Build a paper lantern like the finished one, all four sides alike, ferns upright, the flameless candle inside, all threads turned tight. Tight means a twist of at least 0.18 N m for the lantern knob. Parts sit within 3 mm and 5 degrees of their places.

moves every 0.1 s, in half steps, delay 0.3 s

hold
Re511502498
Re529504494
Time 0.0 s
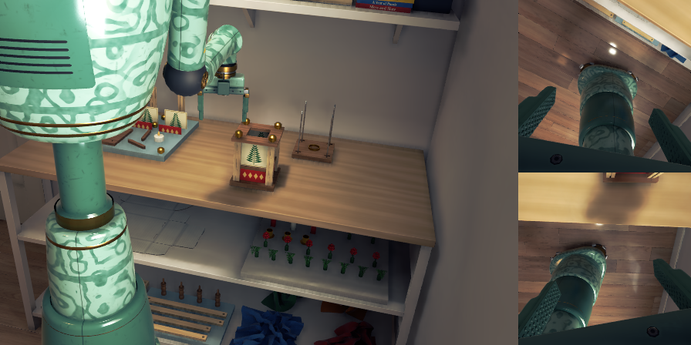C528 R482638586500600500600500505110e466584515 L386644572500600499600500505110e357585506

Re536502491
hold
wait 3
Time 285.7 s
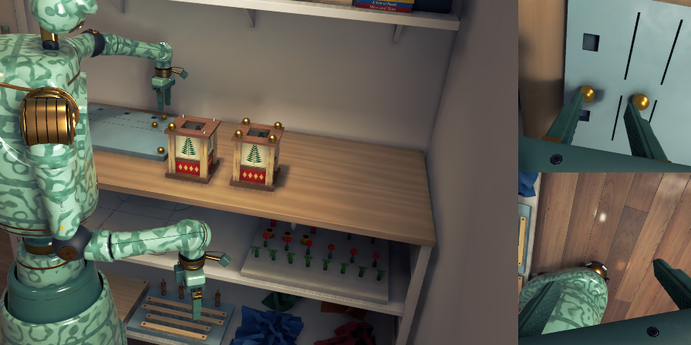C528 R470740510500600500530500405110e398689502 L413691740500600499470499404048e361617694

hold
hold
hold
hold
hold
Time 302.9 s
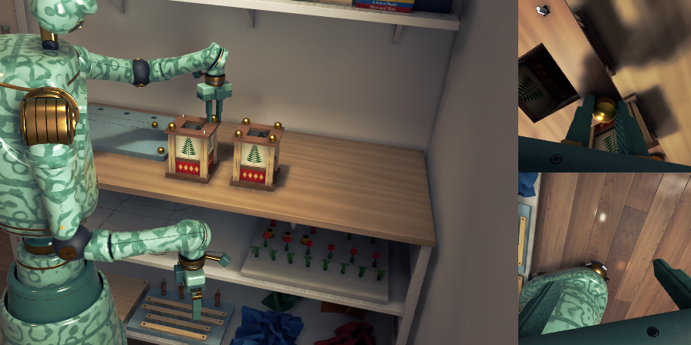C528 R470740510500600500530500405110e398689502 L471668655499600500581500558024e405635674

L500500500500490500500
L498498499500456500500
L498498499500420500500
L500498500498402499500e496482509
L500498500498394499500
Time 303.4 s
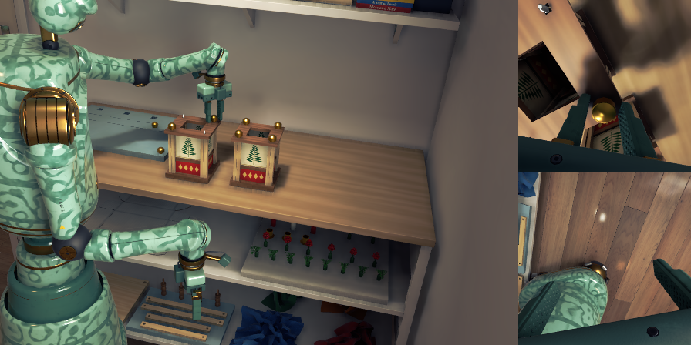C528 R470740510500600500530500405110e398689502 L471668655499600500571500570034e405634674

L498498499500392500500
L498498499500392500500
L500498500500392500500
L500498500500392500500
L498498499500392500500
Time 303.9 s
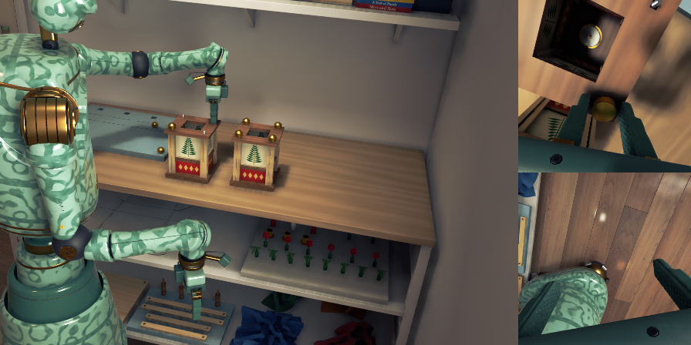C528 R470740510500600500530500405110e398689502 L471668655500600500480500598034e404627677

L498498499500392500500
L500498500498392499500
L500500500498392499500
L498500499500390500500
L498498499499392502500
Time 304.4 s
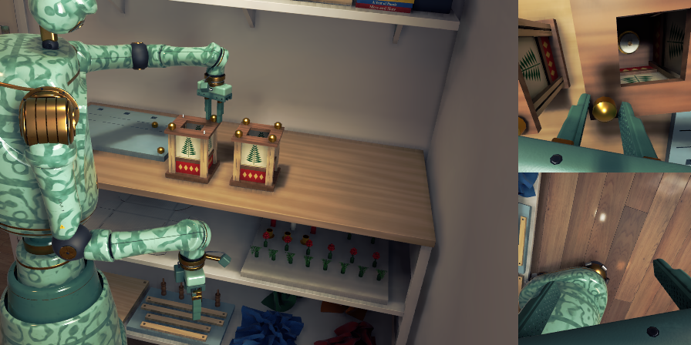C528 R470740510500600500530500405110e398689502 L471668655500600500409499542034e404622679

L500498500499392502500
L499498502500392500500
L498498499500392500500
L498498499500392500500
L500498500500392500500
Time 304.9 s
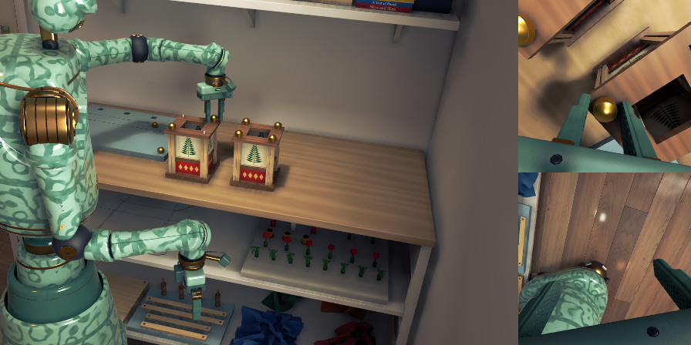C528 R470740510500600500530500405110e398689502 L471668655499600500425500434034e403615680

L498498499498392499500
L498500499498392499500
L500500500500392500500
L500498500500392500500
L498498499500392500500
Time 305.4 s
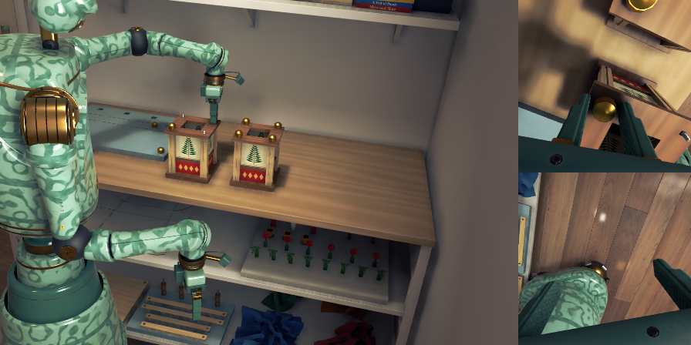C528 R470740510500600500530500405110e398689502 L471668655500600500509500400034e403610680

L498498499500392500500
L500498500498392499500
L500498500498396499500
L498498499500408500500
L498498499500446500500
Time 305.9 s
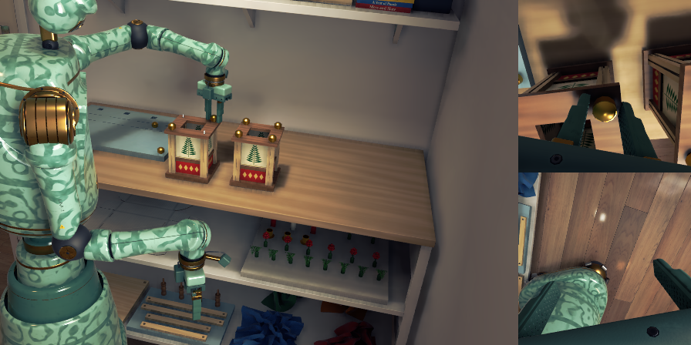C528 R470740510500600500530500405110e398689502 L471668655500600500594500467034e404603679

L498500499500482500500
hold
hold
L500498500500504500482
L500498500500510500500
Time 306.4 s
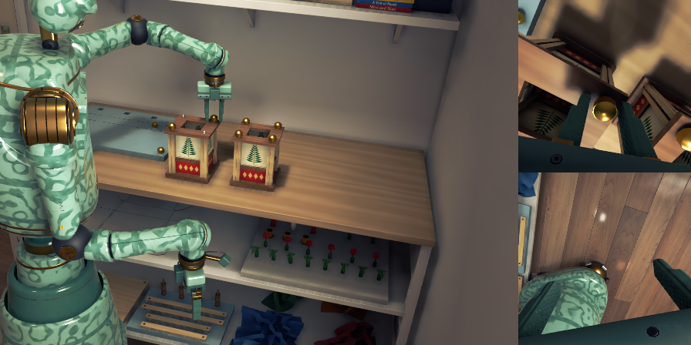C528 R470740510500600500530500405110e398689502 L471668655500600500599500511034e404600679

L500498500500538500500
L498500499500572500500
L498500499500594500500
L500498500500604500500
L500498500500606500500
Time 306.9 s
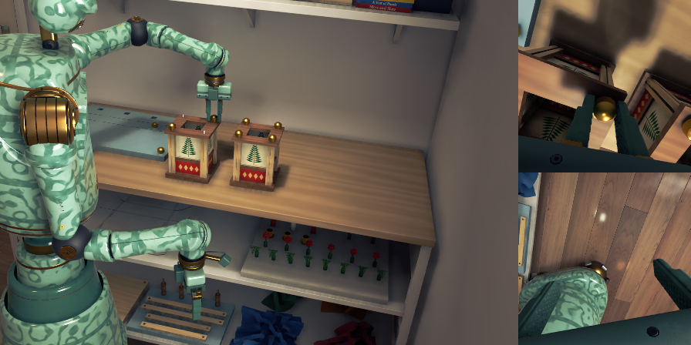C528 R470740510500600500530500405110e398689502 L471668655500600500599500489024e404601679

L500498500500608500500
L500498500500610500500
L500498500500608500500
L500498500500608500500
L500498500500610500500
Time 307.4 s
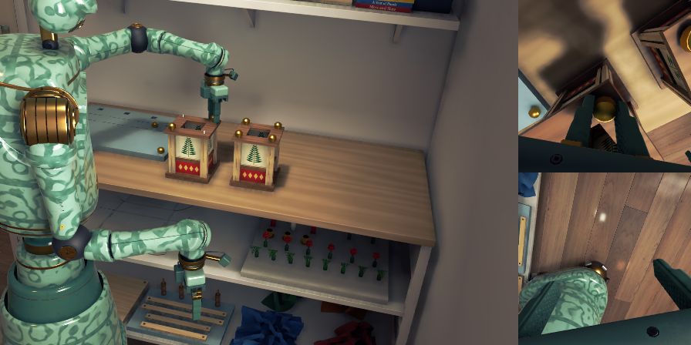C528 R470740510500600500530500405110e398689502 L471668655500600500535500406024e403608680

L500498500500608500500
L500498500501608498500
L500498500501608498500
L500498500501610498500
L500498500501608498500
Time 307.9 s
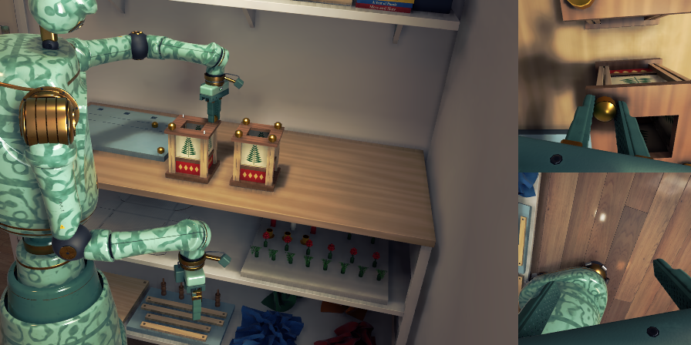C528 R470740510500600500530500405110e398689502 L471668655499600500445500416024e403613680

L500498500501608498500
L500498500501608498500
L500498500501608498500
L500498500501610498500
L500498500501610498500
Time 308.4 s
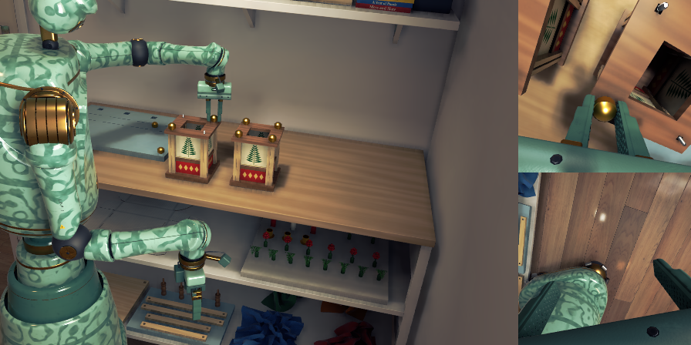C528 R470740510500600500530500405110e398689502 L471668655499600500400499505024e404619679

L500498500501608498500
L500498500501608498500
L500498500500608500500
L500498500500608500500
L500498500500608500500
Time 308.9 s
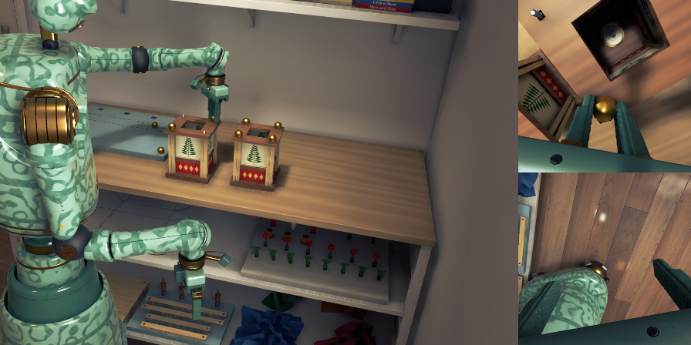C528 R470740510500600500530500405110e398689502 L471668655499600500464499593024e404626678

L499498502500606500500e501532488
L499498502498598499500
L500498500500582500500
L500498500500548500500
L500498500500516500500
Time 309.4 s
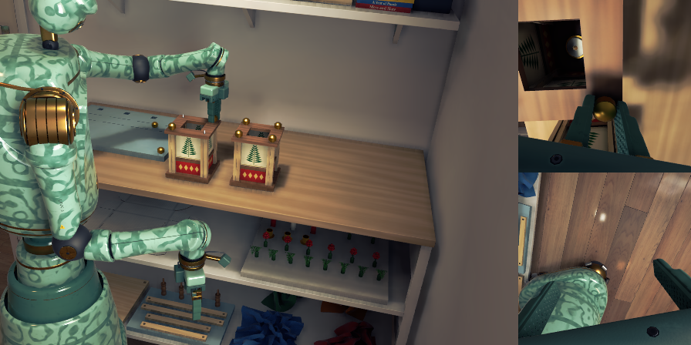C528 R470740510499600500530500405110e398689502 L471668655499600500560500580024e405634675

hold
hold
L500498500500498500510
L500498500500488500500
L498500499500454500500
L498500499500420500500
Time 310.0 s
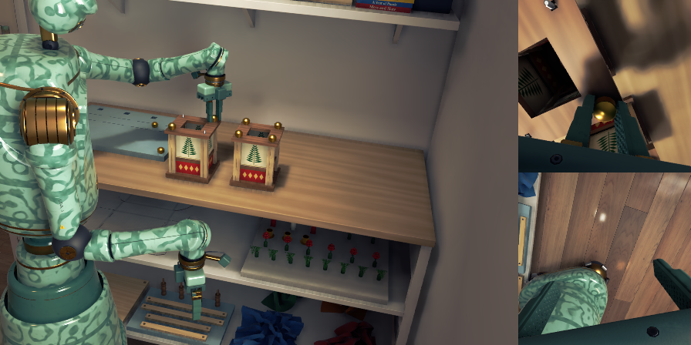C528 R470740510500600500530500405110e398689502 L471668655499600500576500565024e405635674

L498498499500402500500
L498498499498396499500
L498500499498392499500
L498500499500392500500
L500498500500392500500
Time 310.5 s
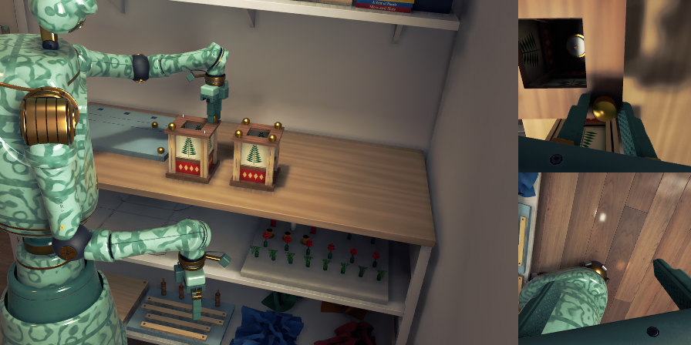C528 R470740510500600500530500405110e398689502 L471668655499600500523500597034e404629677

L500498500500392500500
L499498502500392500500e499484504
L498498499500392500500
L498498499498392499500
L500498500498392499500
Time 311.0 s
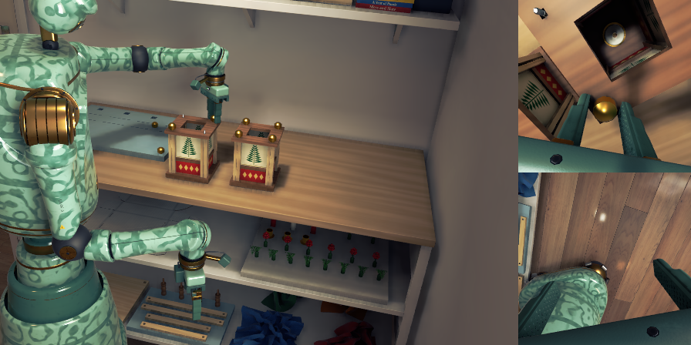C528 R470740510500600500530500405110e398689502 L471668655500600501427499569034e404623679

L498500499499392502500
L498498499499392502500
L500498500500392500500
L500498500500392500500
L498498499500390500500
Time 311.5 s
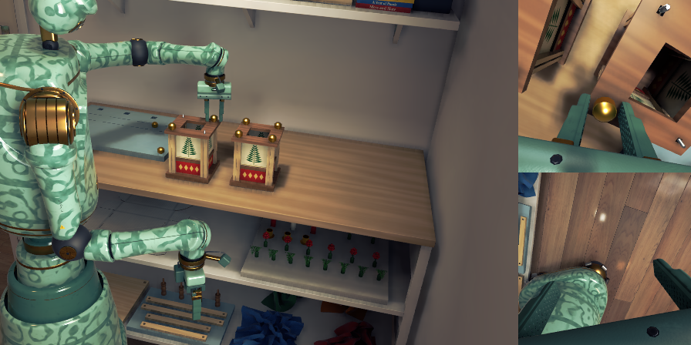C528 R470740510500600500530500405110e398689502 L471668655499600500404499472034e403617680

L498498499500392500500
L500498500498392499500
L500498500498392499500
L498500499500392500500
L498500499499392502500
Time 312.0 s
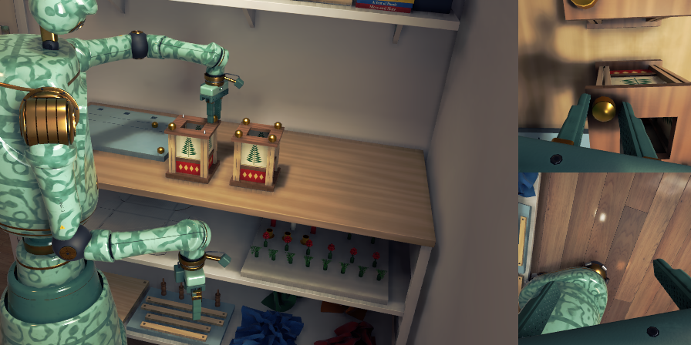C528 R470740510500600500530500405110e398689502 L471668655500600500476500403034e403611680

L498498499500392500500
L500498500500392500500
L498498499498392499500
L498498499498392499500
L500498500500396500500
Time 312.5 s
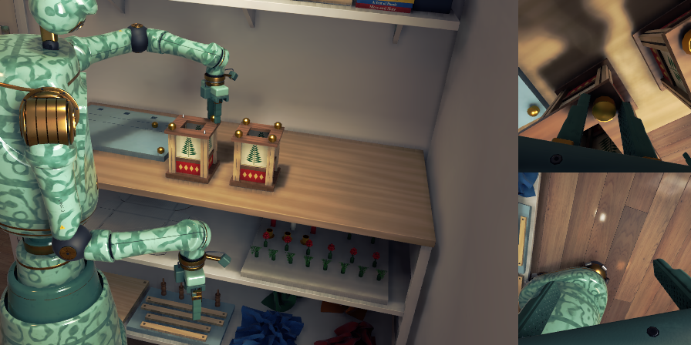C528 R470740510500600500530500405110e398689502 L471668655500600501572501430034e404605680

L500498500500408500500
L500498500500446500500
L498498499500482500500
L498500499
hold
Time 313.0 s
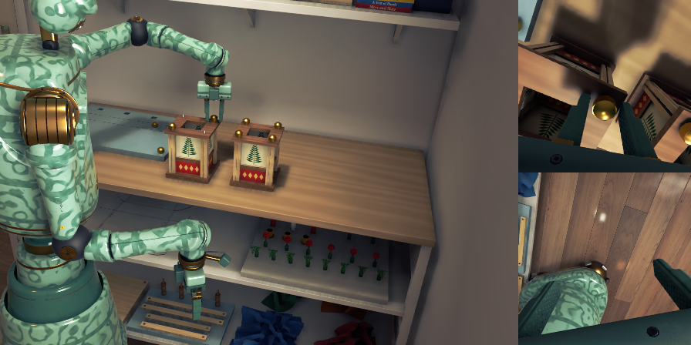C528 R470740510500600500530500405110e398689502 L471668655500600500599500511034e404601679

L500500500500502500482
hold
L498498499500508500500
L498498499500528500500
L498498499500552500500
